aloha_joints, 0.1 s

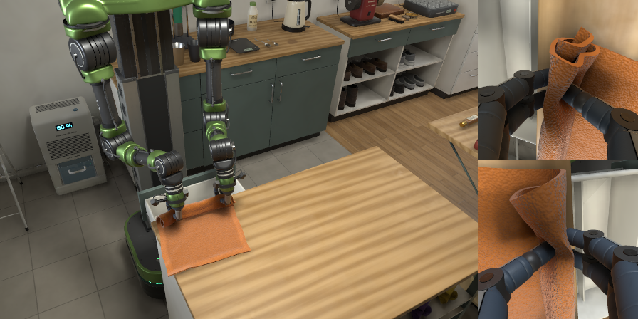R joints -19 0 112 -7 -91 -162, 430 -101 845, -30 0 -95, -95 1 30, 7, tips 0 -11 144, 12 13 147, -12 12 147. L joints -21 1 111 -8 -90 -161, 436 88 845, -29 0 -96, 96 -1 -29, 4, tips 0 9 144, 12 -12 146, -12 -12 147. Torso joints 617. Base. Camera 1425 -376 1901, -69 37 -62, 46 89 2
[-0.358, 0.019, 1.940, -0.132, -1.578, -2.815, 0.03, 0.000, 0.009, 0.144, 0.012, -0.012, 0.146, -0.012, -0.012, 0.147, -0.331, -0.001, 1.963, -0.125, -1.589, -2.830, 0.05, 0.000, -0.011, 0.144, 0.012, 0.013, 0.147, -0.012, 0.012, 0.147, 0.617, 0.000, 0.000, 0.000]

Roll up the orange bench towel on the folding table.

[-0.314, 0.149, 1.767, -0.053, -1.735, -2.850, 0.00, 0.000, 0.005, 0.142, 0.012, -0.007, 0.144, -0.012, -0.006, 0.144, -0.289, 0.129, 1.789, -0.051, -1.748, -2.860, 0.00, 0.000, -0.006, 0.142, 0.012, 0.007, 0.144, -0.012, 0.006, 0.144, 0.617, 0.000, 0.000, 0.000]
